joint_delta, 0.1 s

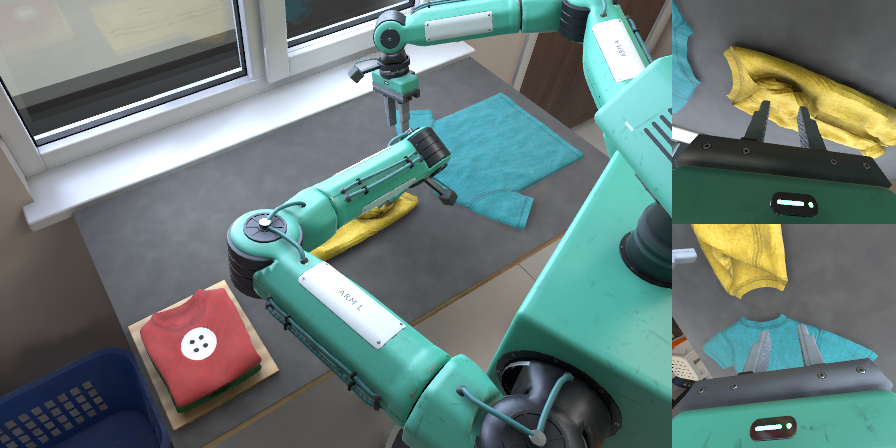R joints 107 52 -119 87 113 -86 -41, 591 -369 120, -25 9 -96, 91 -32 -27, 36. L joints 87 -5 -98 95 62 -79 -82, 505 -197 78, 39 -13 -91, 12 99 -9, 36. Torso joints 504. Base. Camera 133 499 921, 37 -52 -77, -80 -60 2

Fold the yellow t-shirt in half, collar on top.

R492493502504498509509500 L484493513490494487577500 B500500500
